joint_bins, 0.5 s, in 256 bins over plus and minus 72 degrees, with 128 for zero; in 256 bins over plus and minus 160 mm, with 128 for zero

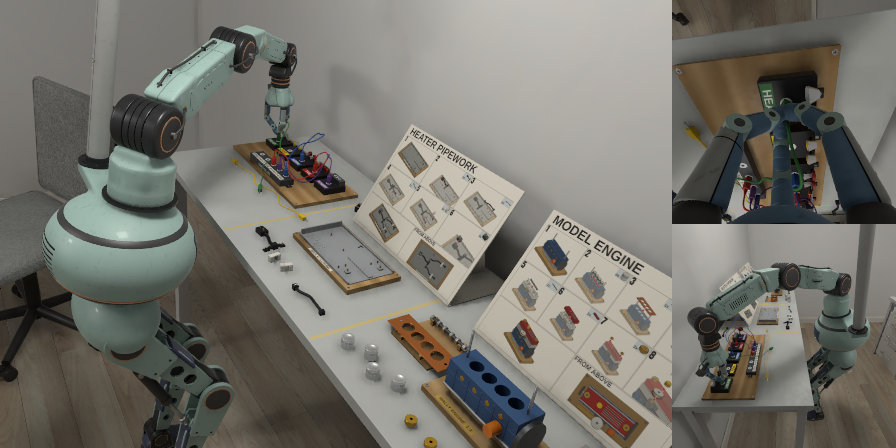R joints -40 62 40 -6 71 79, 508 447 70, 0 0 -100, 80 -60 0, 0, tips 0 -5 146, 7 2 146, -9 1 146. Torso joints 258. Base. Camera -364 -1293 807, 48 73 -48, 86 -50 9

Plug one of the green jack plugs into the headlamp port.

128 125 130 128 129 128 0 128 112 134 144 137 136 112 137 136 128 128 128 128
